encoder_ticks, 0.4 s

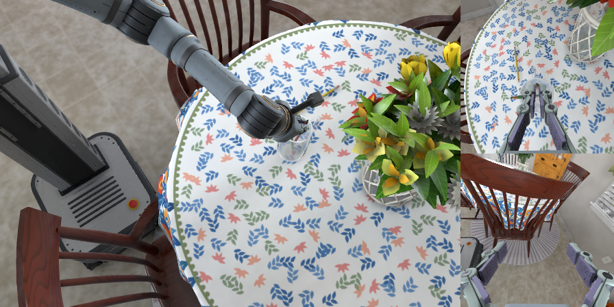R joints 35 33 49 87 -90 72, 599 -325 263, 30 82 -48, 95 -20 26, 106. L joints 12 39 76 3 -86 71, 459 594 171, -1 57 -82, 98 -16 -12, 6. Torso joints 828. Camera 716 248 997, -33 19 -93, 56 83 -3
2447,2424,2610,3041,1021,2867,106,2188,2489,2910,2088,1065,2850,6,828

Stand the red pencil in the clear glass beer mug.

2448,2424,2609,3041,1021,2867,106,2197,2484,2890,2086,1074,2842,0,828
